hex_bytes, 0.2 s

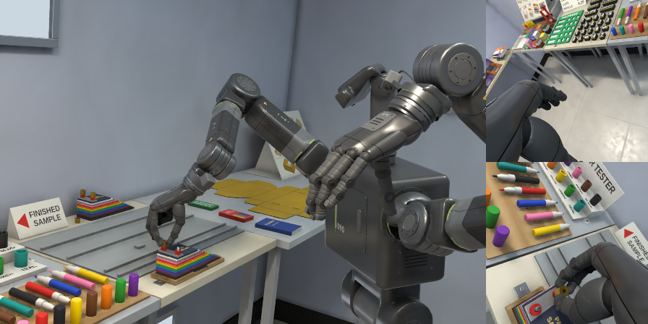R -138 464 1352, 0 100 -1, -100 0 -6, 6, tips 16 35 124, 24 56 126, 6 57 125, -10 43 56, -22 42 51. L 169 202 793, 0 100 0, 95 0 31, 96, tips 15 12 123, 21 -106 124, 4 -106 125, -13 -107 122, -28 -104 102. Base. Camera 556, 2 19 98, 100 -10 0

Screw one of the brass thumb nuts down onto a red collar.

80C80F8028177F3D14FFF8008008007F87ED7FC8008008008008008008008008007FF7FC802800800800000800800800800800800800800800800800800800800800800800800
